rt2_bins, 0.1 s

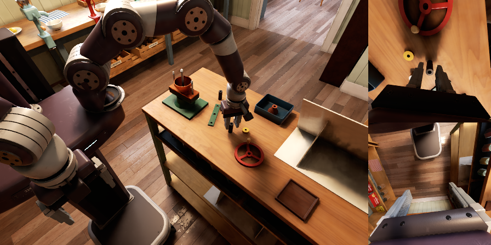R 287 -9 265, 0 0 -100, 0 100 0, 94. L 329 533 51, 0 1 -100, -63 -77 -1, 32. Base. Camera 579 22 693, -48 46 -75, 75 66 -7

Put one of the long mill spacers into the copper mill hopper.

0 128 128 128 128 128 128 0 128 128 128 128 128 128 168 128 128 128
